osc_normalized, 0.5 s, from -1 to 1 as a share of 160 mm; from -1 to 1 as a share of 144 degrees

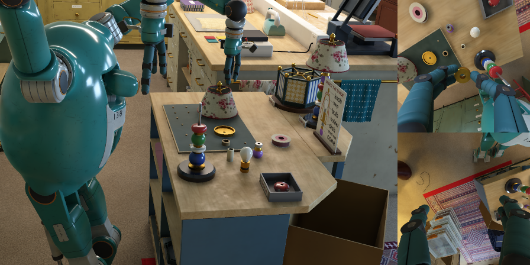R 308 -315 1248, 0 0 -100, 0 100 0, 126, tips 0 -75 146, 12 74 147, -12 74 147. L 469 234 1079, 0 0 -100, -21 -98 0, 23, tips 0 20 145, 12 -18 146, -12 -21 146. Base. Camera 542 -1457 1651, -9 90 -42, 99 13 6

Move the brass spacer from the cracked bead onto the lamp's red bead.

[0.000, 0.000, 0.000, 0.000, 0.000, 0.000, -1.00, 0.000, 0.000, 0.000, 0.000, 0.000, 0.000, 0.000, 0.000, 0.000, -0.326, -0.411, -0.087, 0.001, 0.001, -0.364, 0.87, 0.000, 0.000, 0.000, 0.000, -0.006, 0.005, 0.000, 0.000, 0.000, 0.000, 0.000, 0.000]
